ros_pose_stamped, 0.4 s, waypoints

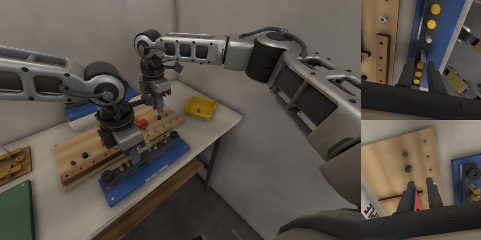R 528 -103 78, 0 0 -100, -94 -33 0, 22. L 371 10 63, 0 0 -100, -94 -33 0, 24. Base. Camera 118 -30 385, 70 -27 -67, -36 -93 0
right_pose: {position: {x: 0.5280, y: -0.1031, z: 0.0784}, orientation: {x: 0.816, y: -0.578, z: 0.000, w: 0.001}}
right_gripper: {position: 0.0217}
left_pose: {position: {x: 0.3708, y: 0.0101, z: 0.0626}, orientation: {x: -0.816, y: 0.579, z: 0.000, w: 0.001}}
left_gripper: {position: 0.0244}
base: {forward: 0.0000, left: 0.0000, turn_left: 0.000}

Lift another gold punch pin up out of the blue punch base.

right_pose: {position: {x: 0.5279, y: -0.1031, z: 0.0784}, orientation: {x: 0.816, y: -0.578, z: -0.001, w: 0.000}}
left_pose: {position: {x: 0.3709, y: 0.0101, z: 0.0610}, orientation: {x: -0.815, y: 0.579, z: -0.001, w: 0.001}}
left_gripper: {position: 0.0004}
base: {forward: -0.0002, left: 0.0000, turn_left: 0.000}
